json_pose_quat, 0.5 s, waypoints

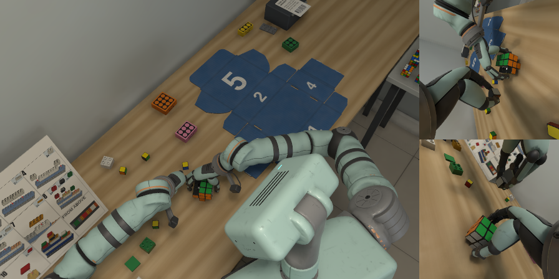R 457 -6 33, -6 5 -100, 61 79 0, 66, tips 13 0 104, 21 78 105, 5 78 105. L 468 86 105, 31 12 -94, -37 93 0, 7, tips 13 -25 104, 14 -51 105, 6 -38 52. Base. Camera -49 246 1185, 47 -26 -84, -49 -87 -1
{"right": {"position": [0.457, -0.006, 0.033], "rotation": [0.038, -0.325, -0.945, -0.013], "gripper": 0.066, "thumb": [0.013, 0.000, 0.104], "index": [0.021, 0.078, 0.105], "middle": [0.005, 0.078, 0.105]}, "left": {"position": [0.468, 0.086, 0.105], "rotation": [0.167, -0.187, 0.967, 0.032], "gripper": 0.007, "thumb": [0.013, -0.025, 0.104], "index": [0.014, -0.051, 0.105], "middle": [0.006, -0.038, 0.052]}, "base": [0.000, 0.000, 0.000]}

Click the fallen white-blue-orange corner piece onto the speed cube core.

{"right": {"position": [0.460, -0.008, 0.033], "rotation": [0.291, -0.308, -0.900, -0.100], "gripper": 0.059, "thumb": [0.013, 0.006, 0.104], "index": [0.020, 0.073, 0.105], "middle": [0.005, 0.073, 0.105]}, "left": {"position": [0.468, 0.086, 0.106], "gripper": 0.000, "thumb": [0.013, -0.035, 0.101], "index": [0.015, -0.041, 0.102]}}
